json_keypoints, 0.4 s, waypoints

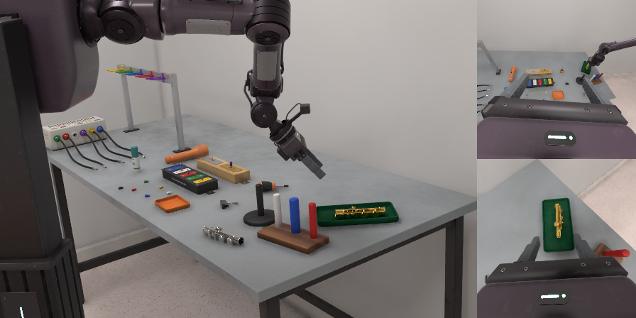R 333 -608 144, 5 -64 -77, -100 -9 0, 68. L 450 83 520, 37 -83 -42, -89 -44 9, 110. Camera -1203 -632 654, 95 14 -29, 12 -99 -9
{"right": {"points": [326.8, -531.7, 235.8, 377.3, -604.2, 143.5, 289.2, -611.9, 143.6]}, "left": {"points": [405.7, 182.0, 571.2, 391.7, 54.0, 526.0, 507.9, 111.2, 514.8]}}

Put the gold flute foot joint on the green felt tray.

{"right": {"points": [326.9, -529.2, 241.3, 398.2, -600.7, 149.5, 268.6, -611.8, 149.7]}, "left": {"points": [406.0, 181.6, 571.0, 392.0, 53.5, 525.9, 508.2, 110.8, 514.8]}}
